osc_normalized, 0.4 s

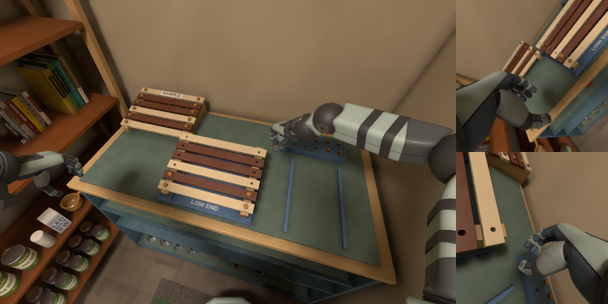R 631 -173 146, 9 -5 -99, 95 31 7, 24, tips 13 21 104, 20 57 105, 5 58 105, -8 33 55. L 396 379 257, 1 -1 -100, -94 34 -1, 45, tips 13 -11 104, 18 -68 105, 3 -68 106, -11 -68 102. Base. Head 0 49. Camera 132 1 670, 66 0 -75, 0 -100 0

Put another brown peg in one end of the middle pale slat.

[0.124, -0.559, -0.077, 0.039, 0.050, -0.253, 0.40, 0.000, 0.000, 0.000, 0.000, 0.000, 0.000, 0.000, 0.000, 0.000, 0.000, 0.000, 0.000, 0.000, 0.000, 0.000, 0.000, 0.000, 0.000, -0.11, 0.000, 0.000, 0.000, 0.000, 0.000, 0.000, 0.000, 0.000, 0.000, 0.000, 0.000, 0.000, 0.000, 0.000, 0.000, 0.000, 0.000]
